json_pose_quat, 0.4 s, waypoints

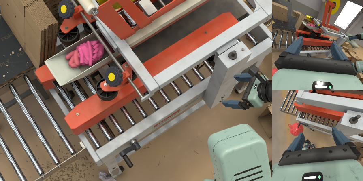R -13 -427 1121, 67 -15 -73, -27 -96 -5, 94. L 255 85 1132, 33 -94 -7, -91 -34 22, 94. Camera 164 101 2480, 10 -33 -94, -98 -19 -3
{"right": {"position": [-0.013, -0.427, 1.121], "rotation": [0.027, 0.920, -0.137, 0.366], "gripper": 0.094}, "left": {"position": [0.255, 0.085, 1.132], "rotation": [0.454, 0.640, -0.353, 0.509], "gripper": 0.094}}

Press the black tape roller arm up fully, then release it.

{"right": {"position": [-0.013, -0.427, 1.073]}, "left": {"position": [0.256, 0.085, 1.083]}}
